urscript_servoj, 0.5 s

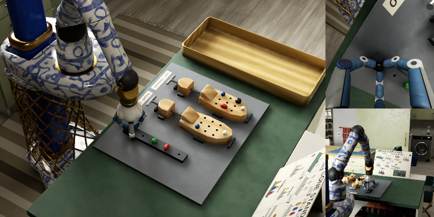R joints 36 27 18 126 -15 28 -17, 402 -121 26, 1 2 -100, 98 17 1, 18, tips 0 -18 132, 15 8 132, -15 8 132. Torso joints 536. Base. Camera 1097 -1032 1357, -36 58 -73, 84 54 1
servoj([0.6285, 0.4769, 0.3116, 2.2074, -0.2535, 0.4880, -0.2988])
rq_move(222)
set_thumb([0.000, -0.018, 0.132])
set_index([0.015, 0.008, 0.132])
set_middle([-0.015, 0.008, 0.132])
set_torso([0.536])
set_base([0.000, 0.000, 0.0000])

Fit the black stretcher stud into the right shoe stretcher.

servoj([0.6511, 0.4300, 0.3361, 2.2031, -0.2245, 0.5382, -0.3238])
rq_move(248)
set_thumb([0.000, -0.016, 0.131])
set_index([0.012, 0.007, 0.130])
set_middle([-0.011, 0.006, 0.131])
set_base([0.000, 0.000, -0.0001])
